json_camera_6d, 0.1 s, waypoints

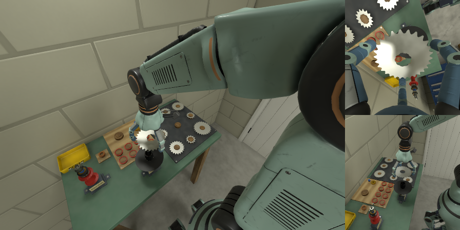R -84 86 519, -7 70 71, -37 65 -67, 114, tips 0 -63 146, 57 33 146, -57 33 147. Base. Camera 645, 0 -70 -71
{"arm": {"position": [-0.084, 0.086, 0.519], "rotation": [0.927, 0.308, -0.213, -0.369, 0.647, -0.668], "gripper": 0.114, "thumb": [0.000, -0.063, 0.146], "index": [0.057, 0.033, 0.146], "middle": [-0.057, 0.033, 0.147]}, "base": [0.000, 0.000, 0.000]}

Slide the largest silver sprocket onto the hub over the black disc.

{"arm": {"position": [-0.098, 0.133, 0.530], "rotation": [0.926, 0.318, -0.204, -0.368, 0.637, -0.677], "gripper": 0.099, "thumb": [0.000, -0.061, 0.147], "index": [0.054, 0.032, 0.147], "middle": [-0.055, 0.032, 0.147]}, "base": [0.000, 0.000, 0.000]}
